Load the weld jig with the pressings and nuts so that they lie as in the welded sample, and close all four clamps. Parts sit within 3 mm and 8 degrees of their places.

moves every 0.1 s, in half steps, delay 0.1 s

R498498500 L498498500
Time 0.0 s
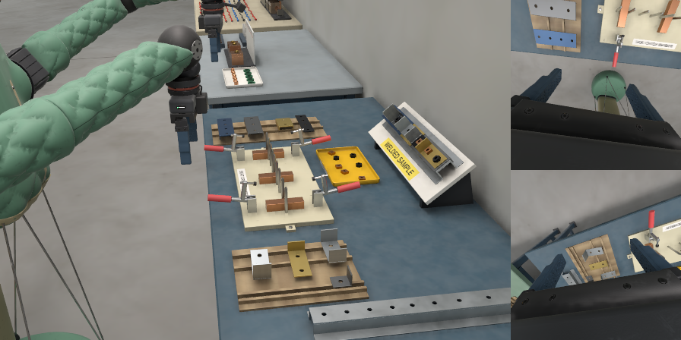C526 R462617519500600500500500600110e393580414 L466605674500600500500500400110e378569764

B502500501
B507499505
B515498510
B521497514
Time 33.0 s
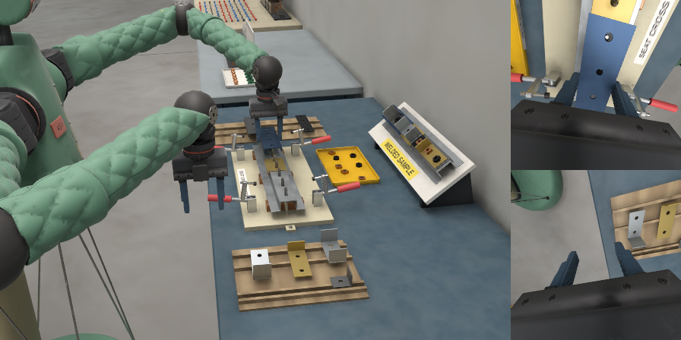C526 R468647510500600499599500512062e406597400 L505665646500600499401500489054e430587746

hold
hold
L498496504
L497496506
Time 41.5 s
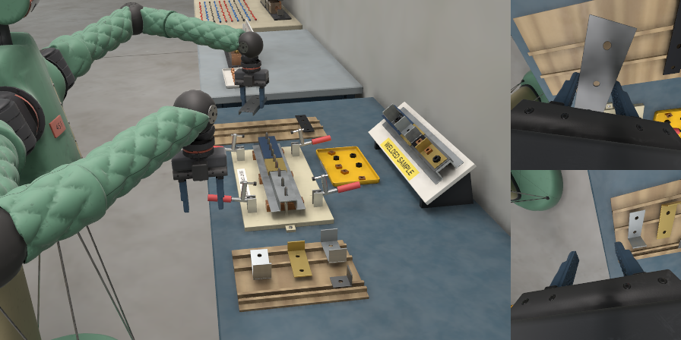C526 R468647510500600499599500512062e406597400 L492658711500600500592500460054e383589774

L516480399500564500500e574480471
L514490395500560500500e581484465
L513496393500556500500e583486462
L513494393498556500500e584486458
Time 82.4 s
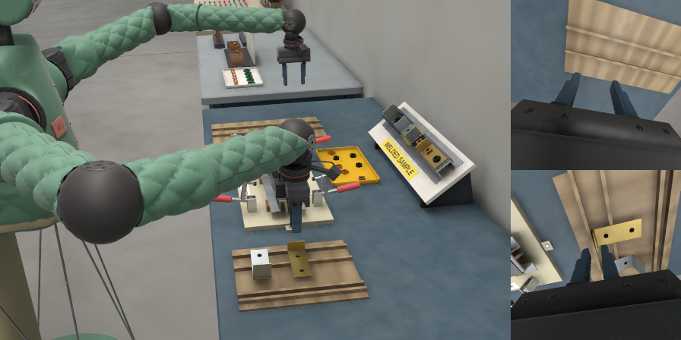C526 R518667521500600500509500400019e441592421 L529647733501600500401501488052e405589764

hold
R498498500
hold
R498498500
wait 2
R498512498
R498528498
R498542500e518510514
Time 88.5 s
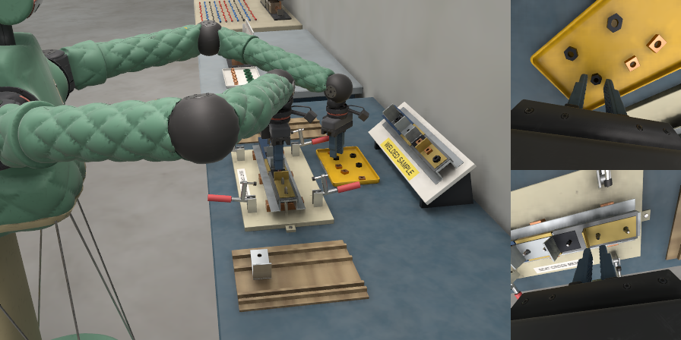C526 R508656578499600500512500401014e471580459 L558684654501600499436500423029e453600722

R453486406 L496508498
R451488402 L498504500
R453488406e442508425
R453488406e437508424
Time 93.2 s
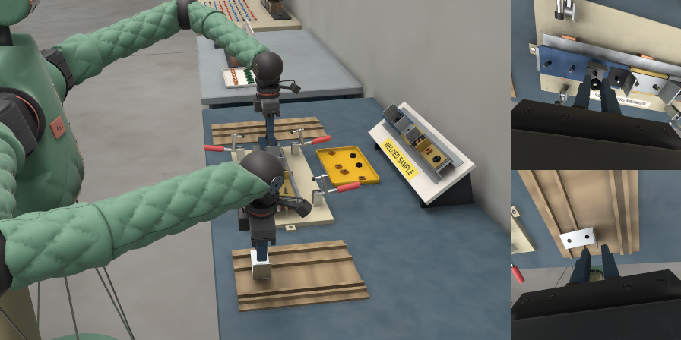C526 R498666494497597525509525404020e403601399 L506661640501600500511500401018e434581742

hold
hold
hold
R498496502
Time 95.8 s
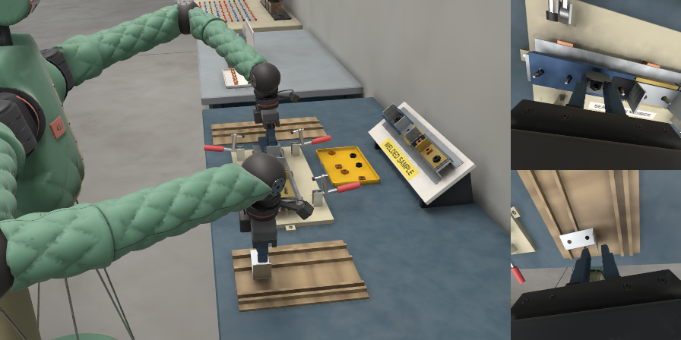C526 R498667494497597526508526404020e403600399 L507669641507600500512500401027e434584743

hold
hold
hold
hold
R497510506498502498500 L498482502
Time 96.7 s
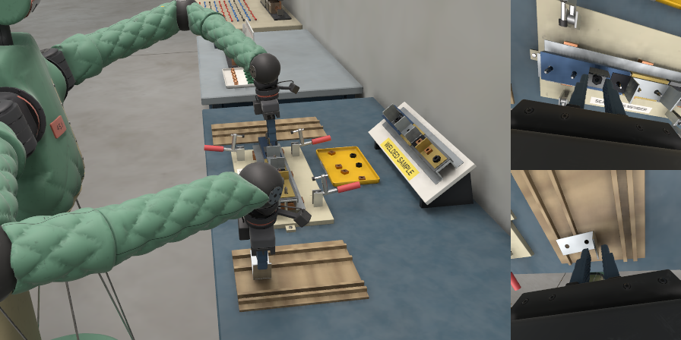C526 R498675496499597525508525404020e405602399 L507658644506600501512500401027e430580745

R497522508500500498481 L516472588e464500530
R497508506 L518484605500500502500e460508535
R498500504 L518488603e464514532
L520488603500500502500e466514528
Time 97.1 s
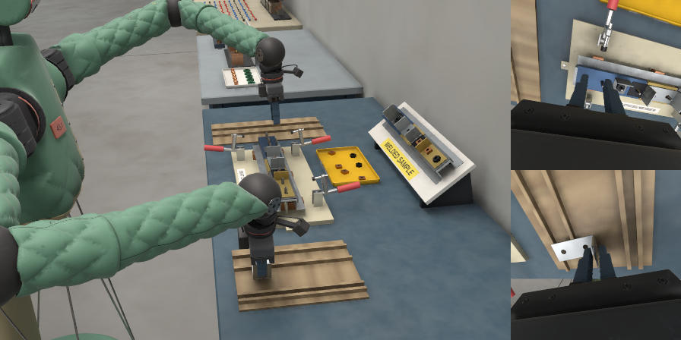C526 R498678497500597526508526404003e405602399 L512653664505600500512499401027e420581753

L520490603e469512525
L520490603500500502500e473514521
L520490605e474510519
L518490601500500502500
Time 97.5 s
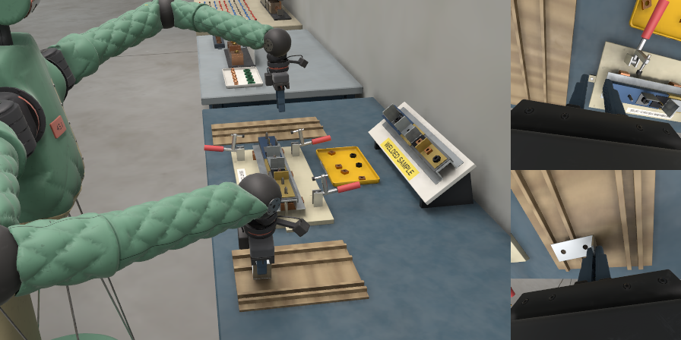C526 R498678497500597526508526404003e405603399 L516652686503600499512499401027e412583759

L518488603
L518488601
L520490605502500500500e487506509
L520490603502500502500e498502502
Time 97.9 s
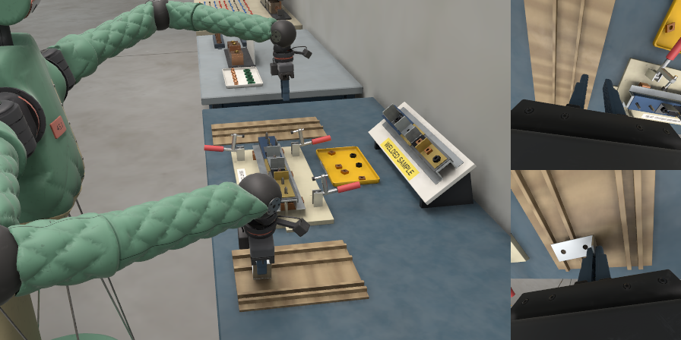C526 R498678497500597526508526404003e405603399 L521650708502600499512499401027e405585763

L520488605e502504500
L518490601e502506500
L518490599500500500500e504506498
L517490595500500502500e511506495
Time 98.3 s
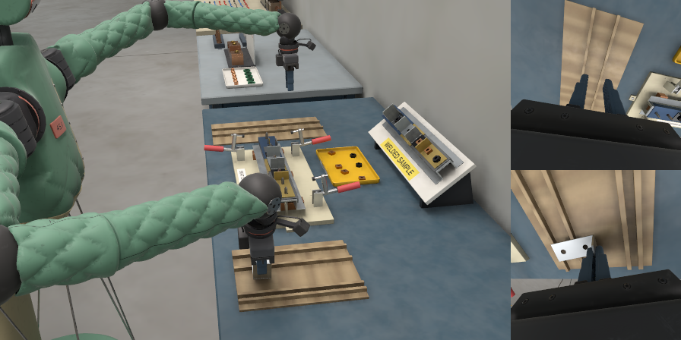C526 R498678497500597526508526404003e405603399 L525649727501600500512499401027e403585765

L516490588e519506492
L512492566e517504492
L507494545
L501494522
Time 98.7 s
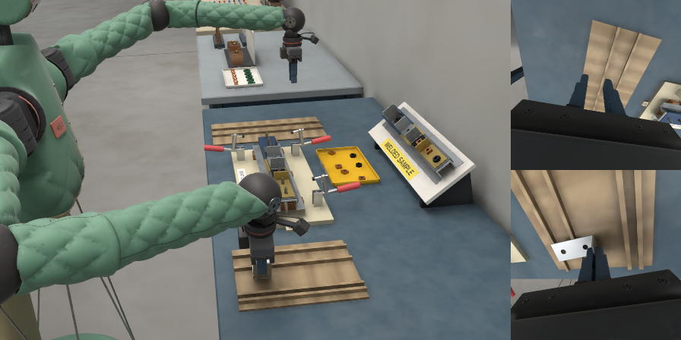C526 R498678497500597526508525404003e405603399 L529647744500600499512499401027e403586765

L499496508
hold
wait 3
L498496498
hold
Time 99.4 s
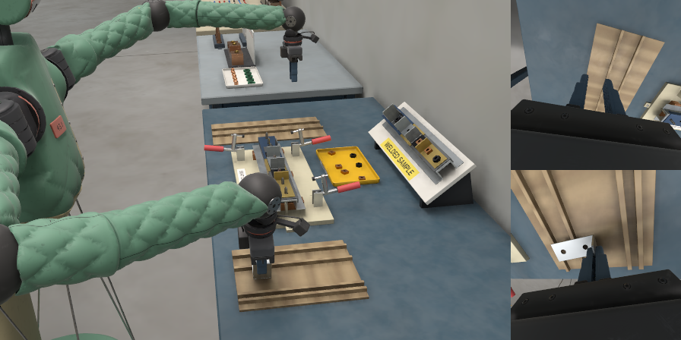C526 R498678497500597526508526404003e405603399 L529647746500600500512499401027e403586765

hold
hold
R498480496
R499460492498500500500
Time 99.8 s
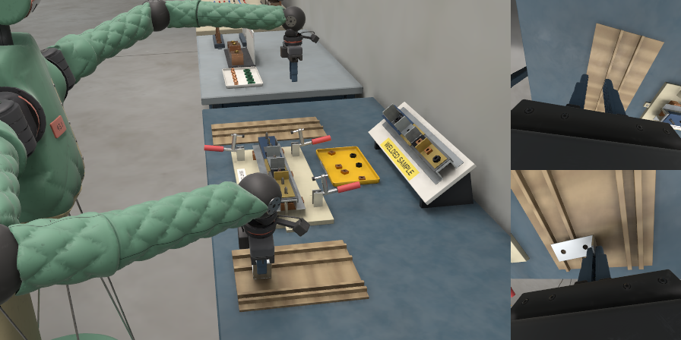C526 R498678497500597526508526404003e405603399 L529647746500600500512500401027e403586765

R499430494 L496496500
R498408498498500500500
R499394510496498500500e521470511
R499396528494498499500
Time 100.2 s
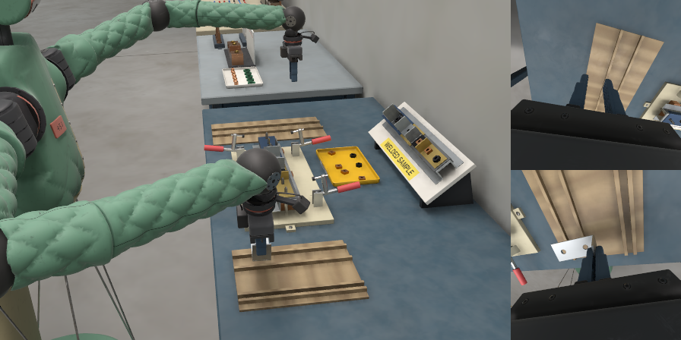C526 R498663496500597524508524403003e403601399 L529647745500600500512500401027e403586765

R501414557494500501500
R502440583494500501500
R502468601494498499500
R501486609e594460555
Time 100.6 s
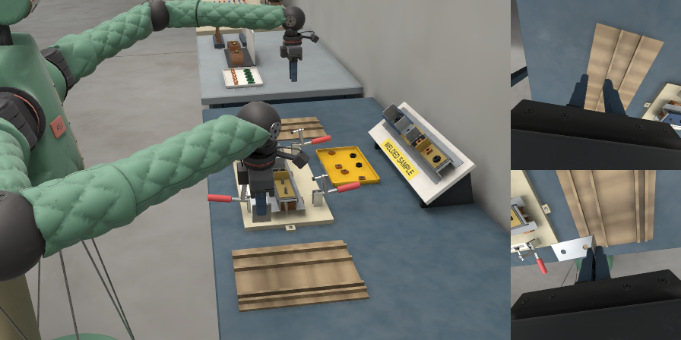C526 R499647510500598519509519402003e412594403 L529647746500600500512499401027e403586765

R501494609498500500500e597466562
R501494609496500500500e599466568
R502496605496500500500e596468574
R501498607496500500500e594472578
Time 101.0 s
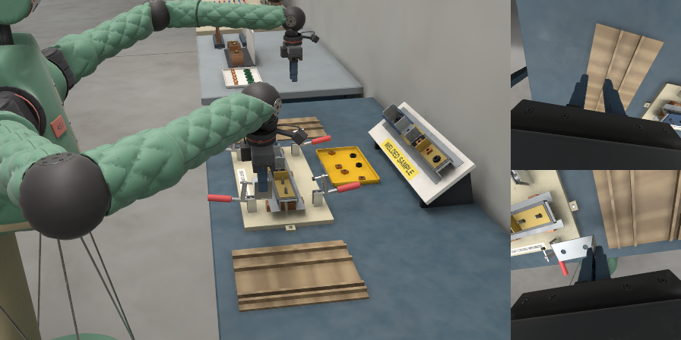C526 R500647536500599515509515402003e436584418 L529647746500600499512499401027e403586765

R503496609e594474588
R503496609498498500500e590476589
R502496605496498500500e584478591
R500498605e581482598
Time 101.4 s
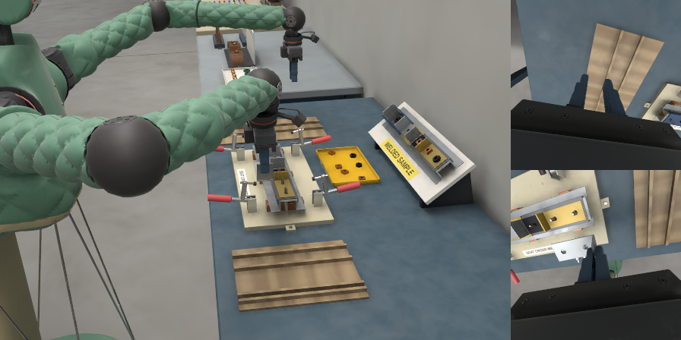C526 R501646560500599512510512401003e454578436 L529647746500600499512499401027e403586765

R502496605496500498500e577482602
R504496605496500498500e572484605
R502496605496500500500e568488609
R503496607e563492612
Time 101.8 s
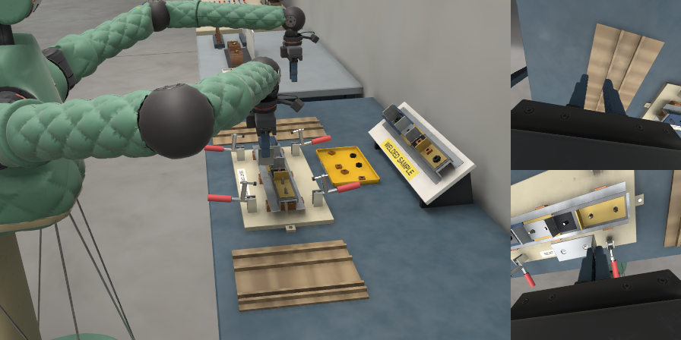C526 R502647583500600508510508401003e469573458 L529647746500600499512499401027e402586765

R503496607498498500500e557492614
R502496605496498500500e551494613
R502496603496500498500e545496614
R502496605496500498500e540498618
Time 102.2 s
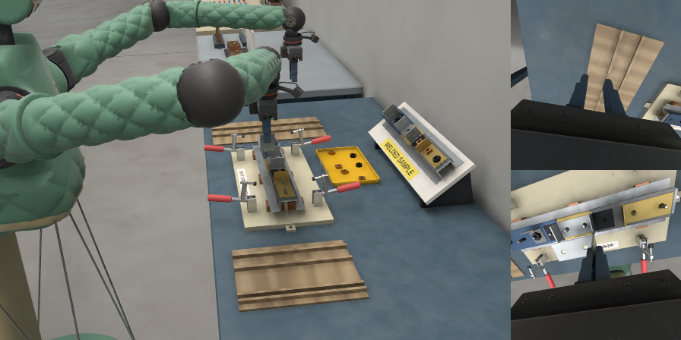C526 R503646604500600506510506401003e477571475 L529647746500600499512499401027e402586765

R502496605e536502621
R502496605498500500500
R502498603496498500500
R502500605496498500500
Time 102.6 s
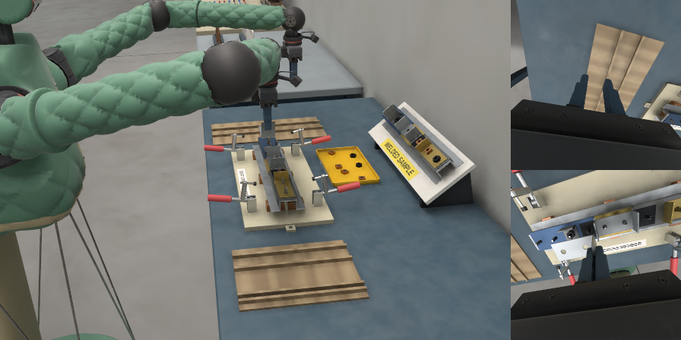C526 R504647630500600502511502401003e485569506 L529647746500600499512499401027e402586765

R503512593496500498500
R501526575
R499534540498500500500
R499534510
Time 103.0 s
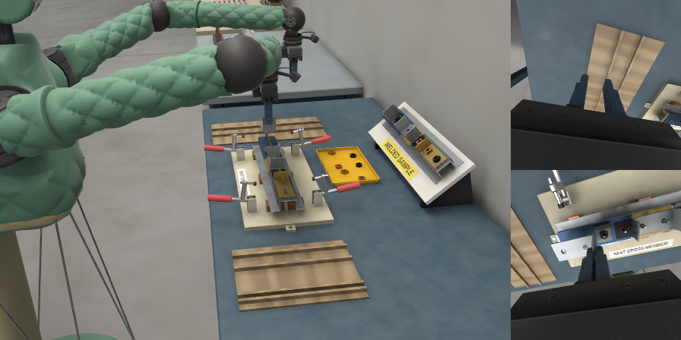C526 R505651647501600499511499401003e487571521 L529647746500600499512499401027e403586765

R498518496
R498504496
hold
hold
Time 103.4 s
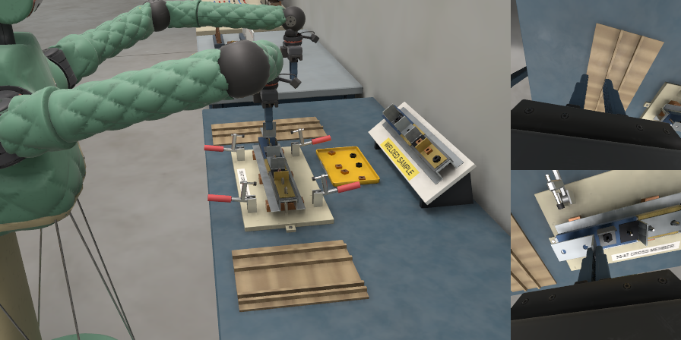C526 R505655647500600499511499401003e488574524 L529647746500600499512499401027e402585765

hold
hold
R499496494
R499496492
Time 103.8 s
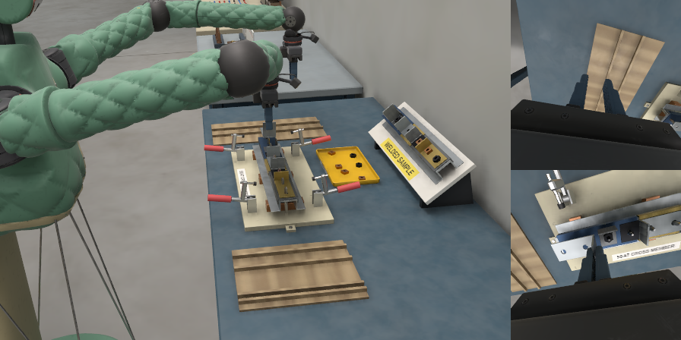C526 R505655647500600499511499401003e488574524 L529647746500600499512499401027e402586765

hold
hold
hold
R496504498502500498500
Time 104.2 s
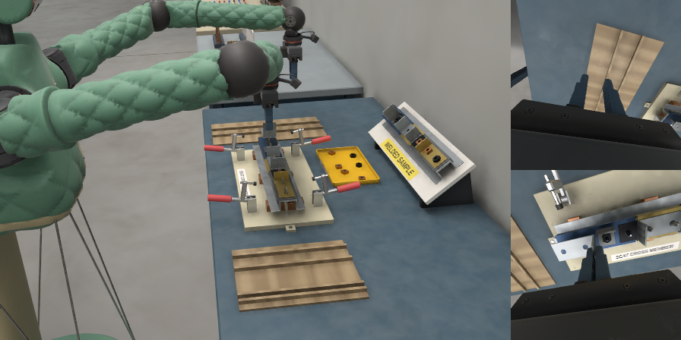C526 R505655646500600499511499401003e488574523 L529647746500600499512499401027e402586765

R494512497e503514508
R494516497502500498500e503514508
R496516498
R498518498
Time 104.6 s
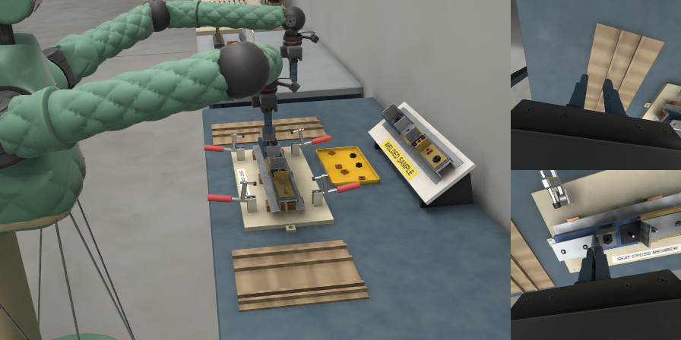C526 R504659646502600500511500401003e488574523 L529647746500600499512499401027e402586765

R498520498500500500510
R498512498
R498502498
hold
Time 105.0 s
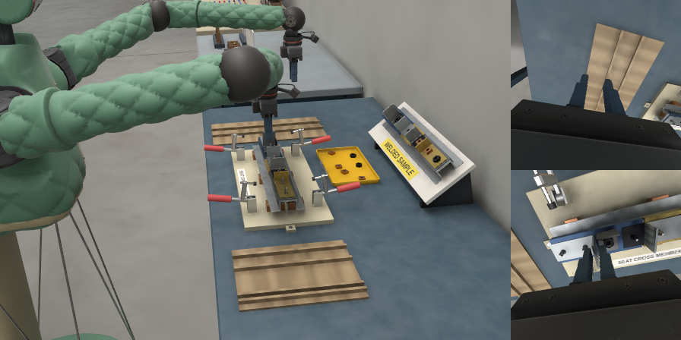C526 R504662646502600500511500401013e488576524 L529647746500600499512499401027e402586765

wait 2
R498482498
R500462496500498500503
R507440495500488500500
R517430490500474500505
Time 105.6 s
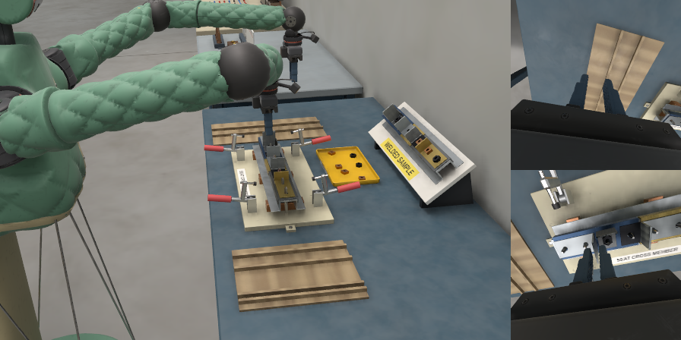C526 R505657646501600500513500401014e488575523 L529647746500600499512499401027e402586765

R545444475500464500500
R575468463500458500500
R592488456500456500500
R594494455500456500504
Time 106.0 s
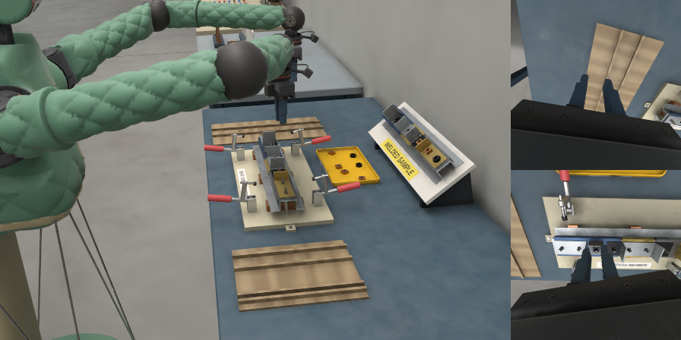C526 R520648639501600501544500410018e487574517 L529647746500600499512499401027e403586765

R590498456500458500500
R590496458500460500500e506528503
R588496456500460500500
R590496454500458498504
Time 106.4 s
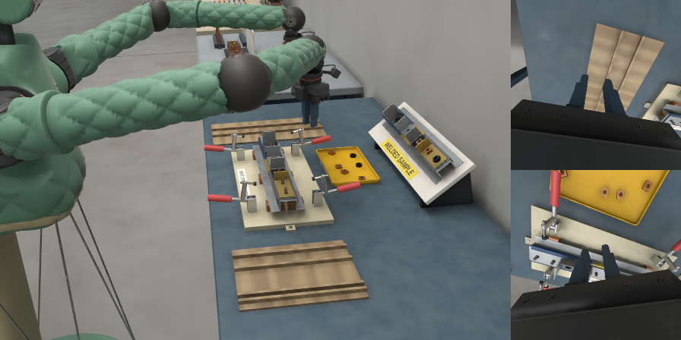C526 R537648632500600501566500425022e488578514 L529647746500600499512499401027e402586765

R592498455500458498500
R594500457500458498500
R592508456500456500500
R586520458500452500504
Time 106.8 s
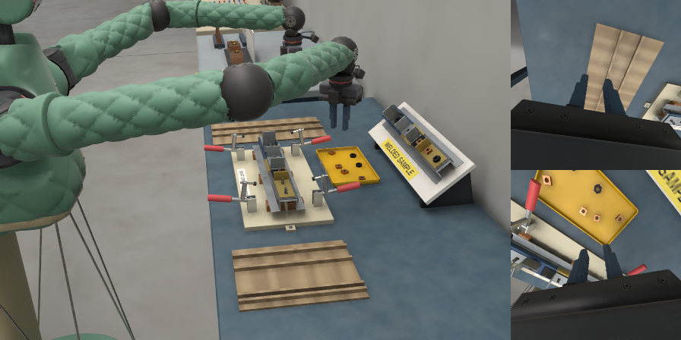C526 R558648622500600501586500449026e489582514 L529647746500600499512499401027e402586765

R568544466500448498500
R547568475500450498500
R524584487500454498500
R505582495500462498500
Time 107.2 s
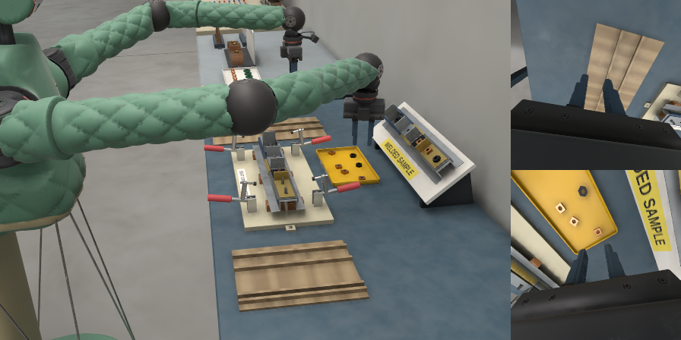C526 R572663616499600501599501488030e491594517 L529647746500600499512499401027e402586765

R496564500500474498500
R496544500500484498500
R498518498
hold
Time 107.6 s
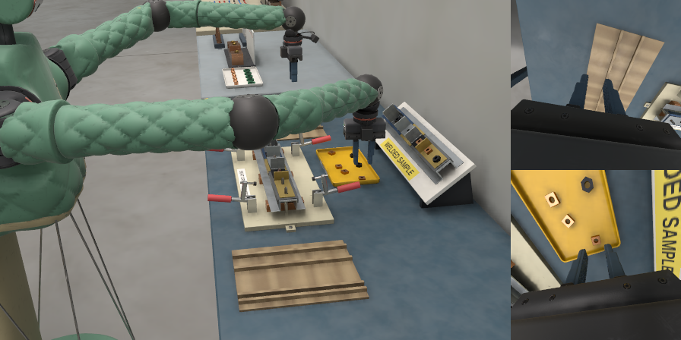C526 R572673616500600501600500502030e491600517 L529647746500600499512499401027e402586765

hold
hold
R498512500
R498528500498502500500
R498542500e503532539
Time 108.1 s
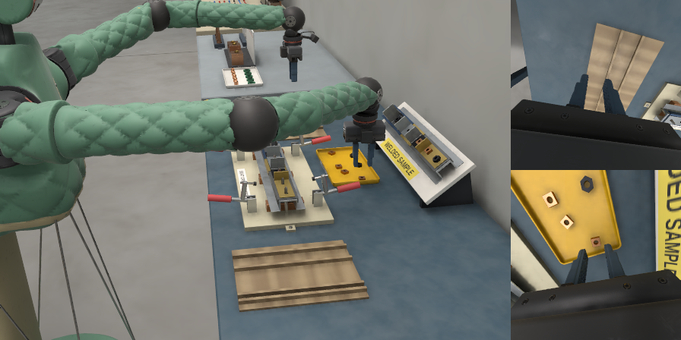C526 R572677616500600500600500501030e491602518 L529647746500600499512499401027e402586765

R498546500e502532534
R498538498
R498522496
R496510496
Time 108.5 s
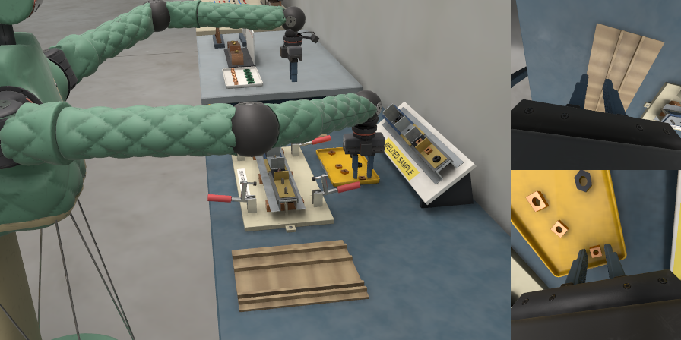C526 R572685616500600500600500501030e491605519 L529647746500600499512499401027e402586765

hold
R498496498
R498496500500500500471
hold
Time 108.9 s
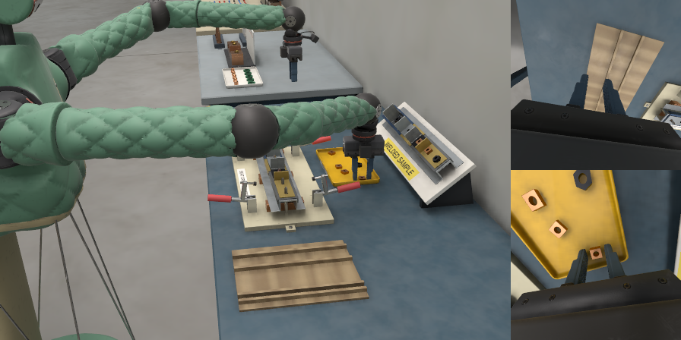C526 R572686616500600500600500501030e491605519 L529647746500600499512499401027e402586765

R498496498
hold
hold
hold
R498478498
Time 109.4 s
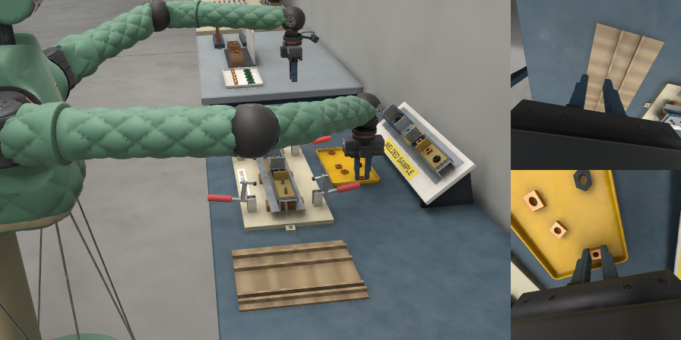C526 R572686616500600500600500501017e491605519 L529647746500600499512499401027e402586765

R498456498
R496428498
R493410495500498500500
R477398491500496500500
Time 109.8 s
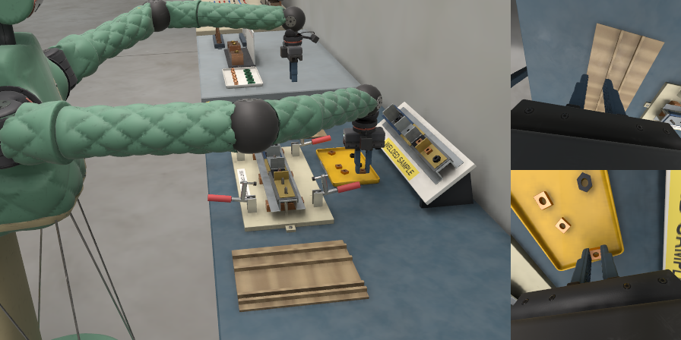C526 R571675616500600500600500501017e491598517 L529647746500600499512499401027e402586765

R455404485500494502500
R431430474500494502500
R409456465
R398480462500496502500e489488438
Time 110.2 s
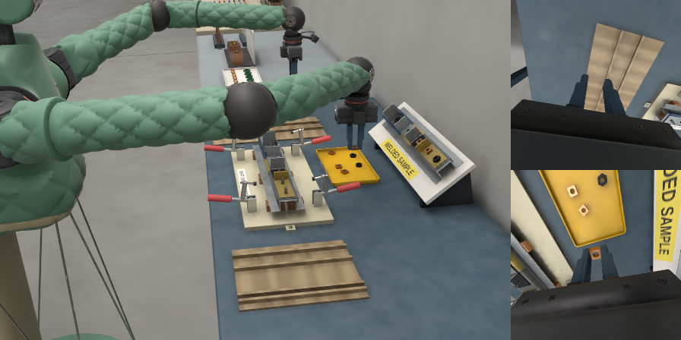C526 R560658612500600500600500505017e489589504 L529647746500600499512499401027e402586765

R392492463500496502500e487488440
R392498463500496502500
R390500463500496502500
R392500463500496502500
